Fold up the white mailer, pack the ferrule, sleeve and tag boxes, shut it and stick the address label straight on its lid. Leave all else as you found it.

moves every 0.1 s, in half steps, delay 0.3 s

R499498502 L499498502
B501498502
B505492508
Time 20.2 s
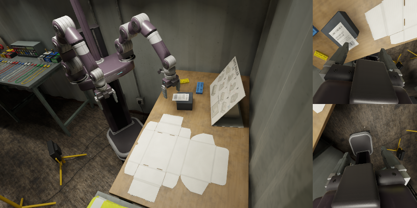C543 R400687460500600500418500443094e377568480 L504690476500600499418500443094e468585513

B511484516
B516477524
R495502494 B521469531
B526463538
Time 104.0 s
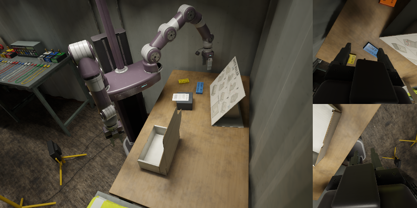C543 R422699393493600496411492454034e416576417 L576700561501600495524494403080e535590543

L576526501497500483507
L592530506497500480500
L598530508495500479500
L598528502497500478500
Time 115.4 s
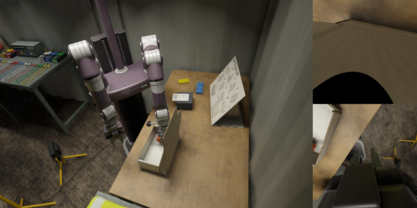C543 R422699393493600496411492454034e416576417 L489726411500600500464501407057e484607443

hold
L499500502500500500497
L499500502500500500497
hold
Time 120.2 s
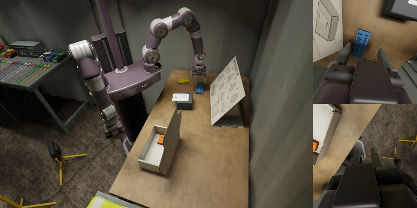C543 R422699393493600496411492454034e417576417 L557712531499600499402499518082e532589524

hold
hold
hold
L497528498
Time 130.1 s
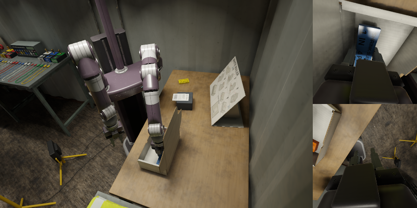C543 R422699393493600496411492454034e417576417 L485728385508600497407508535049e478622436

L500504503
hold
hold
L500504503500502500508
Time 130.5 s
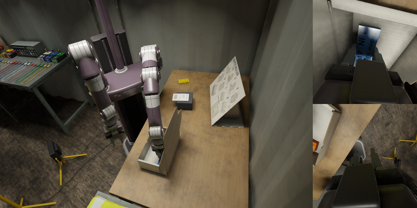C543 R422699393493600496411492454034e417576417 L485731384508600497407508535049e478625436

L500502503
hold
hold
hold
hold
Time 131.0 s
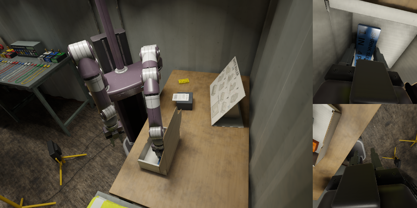C543 R422699393493600496411492454034e417576417 L485732384508600497407508536057e478626436

L498472503
L496428505
L490402510
L479400522
L468414541
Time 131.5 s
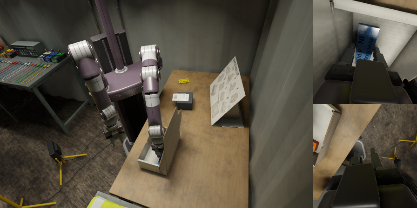C543 R422699393493600496411492454034e416576417 L485727385508600497407508536057e478623436

L461432566
L474452585500492500500
L500470597500480500500
L520480601500472503525
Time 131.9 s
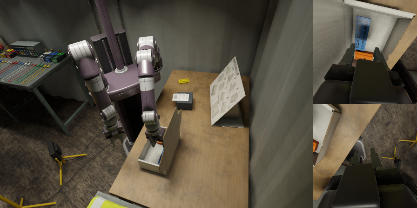C543 R422699393493600496411492454034e417576417 L479707391508600496407509536057e475604442

L527484602500468503500
L527484602500468503500
L528484600500470503500
L536486596500468503500
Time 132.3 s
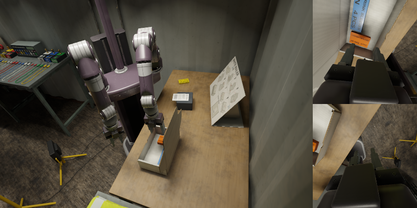C543 R422699393493600496411492454034e417576417 L479701411508600496402508520074e475589454

L546488589502468501500
L558488583502468501500
L567490577502470501500
L571490575500468500500
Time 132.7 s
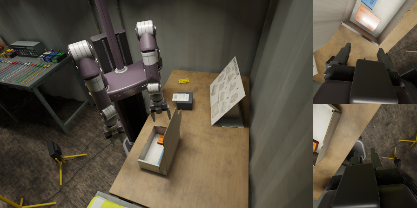C543 R422699393493600496411492454034e417576417 L487698432506600496400506497082e479580465

L573488573499468502500
L573488573500470503500
L573490573502468501500
L573490573501468498500
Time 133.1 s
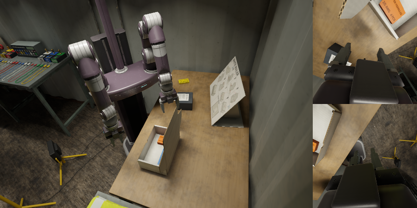C543 R422699393493600496411492454034e417576417 L501696448505600497404504474082e487575475

L573488573500468500500
L570490574500468500500
L563494576502470501500
L550500581502470501500e525502543
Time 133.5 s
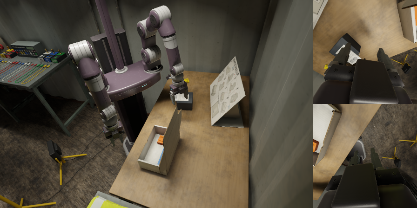C543 R422699393493600496411492454034e417576417 L517694464504600497412502452082e497572484

L531510590503468500500e521506545
L514516595501468498500e524510545
L504520600500468500500e524512548
Re501502498 L501524600502468501500e524516552
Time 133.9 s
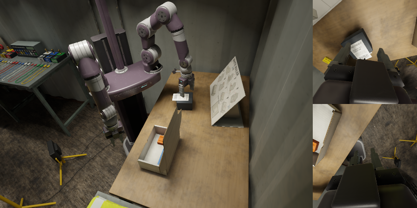C543 R422699393493600496411492454034e416576417 L530694481503600498426500433082e505572494

L500526602502470501500
L501524603502470501500
L500524604503468500500
L498526603503468500500
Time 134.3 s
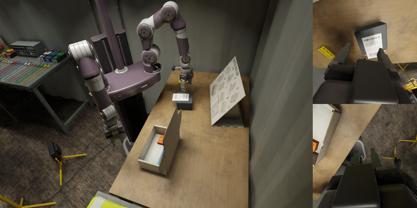C543 R422699393493600496411492454034e416576417 L531699502502600498444499417082e509574505

L500526602503468502500
L497526602503468502500
L498526603502468501500
L500526602502468501500
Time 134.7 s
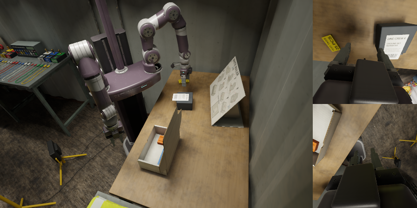C543 R422699393493600496411492454034e416576417 L531704525502600498465499406082e512579519

L500526602504468501500
L500526602504470501500
L500524602503470502500
L497518578502476501500
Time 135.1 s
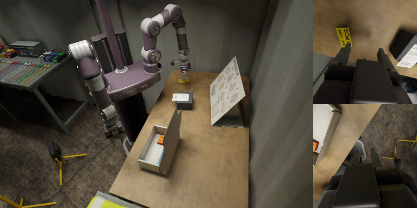C543 R422699393493600496411492454034e416576417 L532710547501600498488498401082e515585535

L497508538503488500500
hold
hold
hold
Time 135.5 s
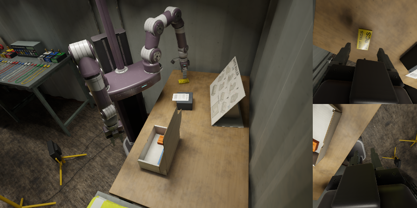C543 R422699394493600496411492454034e416576417 L531715565500600499507499400082e515591549

L499500502
L499516502
L499544502
L499564502
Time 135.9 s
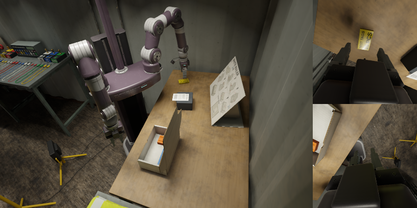C543 R422699393493600496412492454034e416576417 L531715565500600500507500400082e515592549

L499570502500500500500
L500556500500500500497
L498532499
L496514499
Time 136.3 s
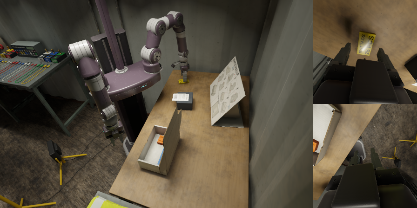C543 R422699394493600496411492454034e416576417 L531726566500600500507500400082e518599552

hold
hold
L500498500
L500498500500500500497
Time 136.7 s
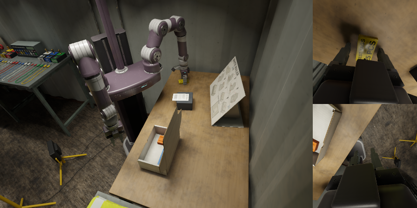C543 R422699394493600496411492454034e416576417 L531733566500600500507500400082e520607555

hold
L498498499500500500497
hold
L498498499500500500497
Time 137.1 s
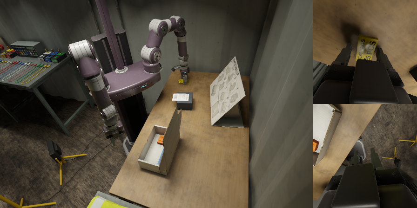C543 R422699394493600496412492454034e416576417 L531733566500600500507500400076e520607555

hold
L499498502500500500497
hold
L497498500500500500497
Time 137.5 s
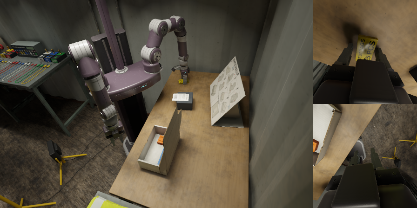C543 R422699394493600496411492454034e416576417 L531733565500600500508500400070e520607554

hold
L498498499500500500497
hold
L498498499501500498497
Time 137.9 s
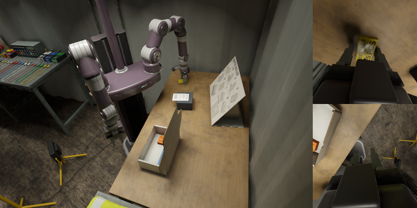C543 R422699394493600495411492454034e416576417 L531732566500600500508500400064e520607555

hold
L497498500500500500497
hold
L500500500500500500497
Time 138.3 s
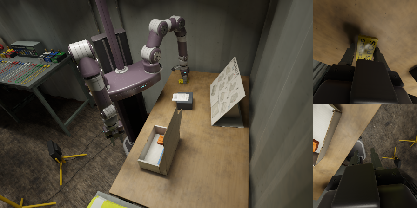C543 R422699394493600495411492454034e416576417 L531732565500600500508500400058e520607554

hold
L498498499500500500497
hold
L497498500500500500497
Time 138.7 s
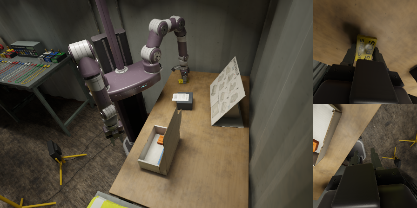C543 R422699394493600496411492454034e416576417 L531733566500600500507500400052e520607554

hold
L500498500498500499497
hold
L497498500500500500497
hold
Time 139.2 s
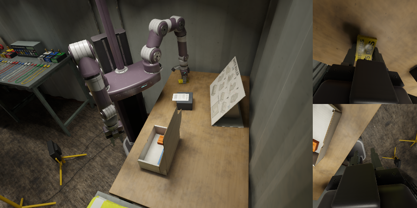C543 R422699394493600496411492454034e416576417 L531733566500600500507500400049e520607554

L498498499
hold
L498484499
L498458499
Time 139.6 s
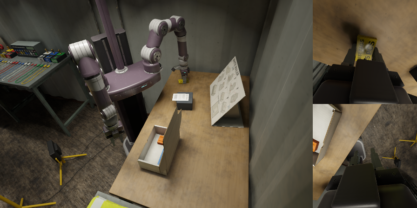C543 R422699394493600495411492454034e416576417 L531733566500600500508500400049e520607555

L499440484500506500500
L498434459500518500500
L499440434500526500500
L499448417500528500500
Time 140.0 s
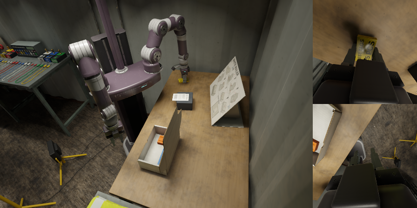C543 R422699394493600495412492454034e416576417 L532728566500600500507500400049e519603554

L499450410499528502500
L499452410499528502500
L499452410499528502500
L498452409499528502500
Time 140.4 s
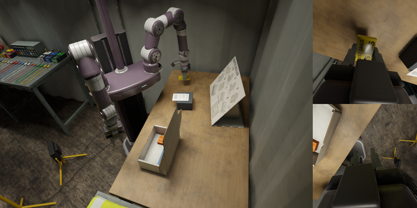C543 R422699393493600495412492454034e416576417 L532715552500600501490501400049e518590542

L499452410497528500500
L499452410497528500500
L499452410497528500500
L500452413497528500500
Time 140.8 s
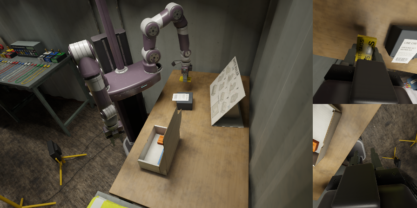C543 R422699393493600495412492454034e416576417 L533705532499600501470501405049e515580525

L501452411499528502500
L500452408498526503500
L494456411496528502500
L484466414497528500500
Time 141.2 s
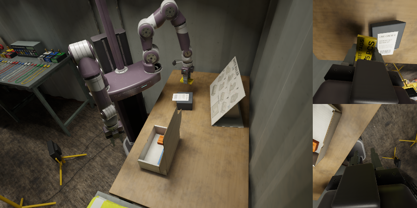C543 R422699393493600496412492454034e416576417 L533694513500600501450501413049e508572512

L469480417497528500500e483486465
Re501498496 L452496420496528502500e494490458
L441508422496528502500
L435514423498528503500
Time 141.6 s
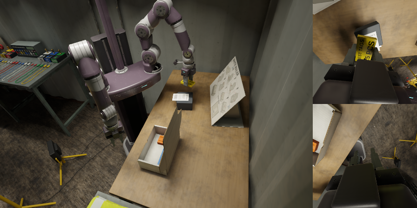C543 R422699393493600496411492454034e416576417 L532685493499600502434501425049e500567503

L433512423499528502500
L431512425497528500500
L431514425496528502500
L434514424498526503500
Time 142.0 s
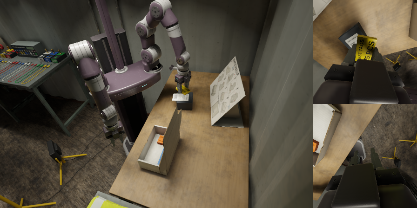C543 R422699393493600496412492454034e417576417 L521686475499600502419500441049e498566493

L435514423498528503500
L434514421498528503500
L433512423498528503500
L431512425496528502500
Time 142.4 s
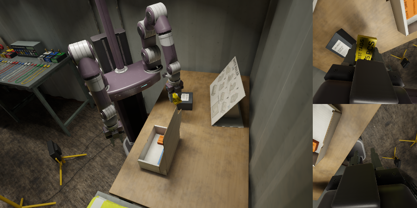C543 R422699393493600496411492454034e417576417 L506690458499600502409500459049e492569482

L433514423496528502500
L433514423498528503500
L434514421498528503500
L437514421498528503500
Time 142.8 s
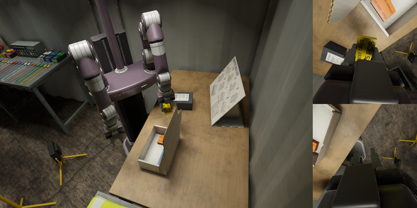C543 R422699393493600496411492454034e417576417 L492693441499600502402499479049e485573471

L446516418498528503500
L460520416498528503500
L475522409498528503500
L490524403496528502500
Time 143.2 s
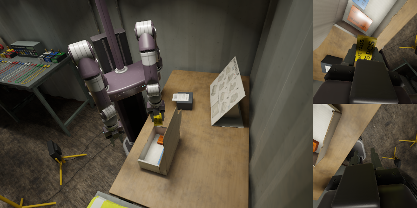C543 R422699393493600496411492454034e417576417 L478696423498600502400498500049e477580460

L498526402496528502500
L500526403497526500500
L500520426497520500500
L499510464497510500500
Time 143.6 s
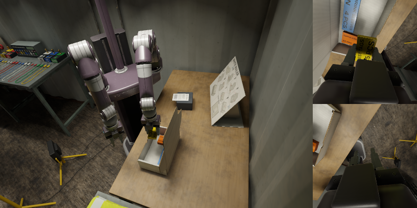C543 R422699393493600496411492454034e417576417 L472701403497600502402497522049e474592449

hold
hold
hold
hold
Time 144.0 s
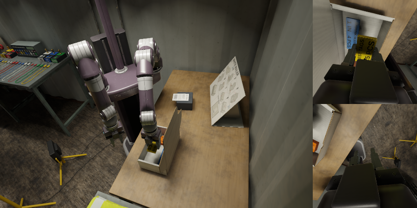C543 R422699393493600496411492454034e417576417 L472705388497600502406496535049e474603441

L488530506
L476560512
L480574510
L491574506
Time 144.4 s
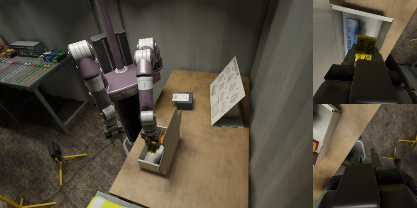C543 R422699393493600496411492454034e417576417 L472705388497600501407497535049e474603441

L496574505
L500566503
L500546503
L500526503
